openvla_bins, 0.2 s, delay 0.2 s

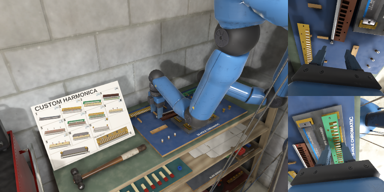R 307 100 1152, 6 86 51, 52 41 -75, 37. L 69 92 1191, 3 84 54, 48 46 -75, 60. Base. Camera 757, -5 -86 -51

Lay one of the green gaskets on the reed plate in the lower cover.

128 134 132 128 128 128 89 128 128 128 128 128 128 162 128 128 128
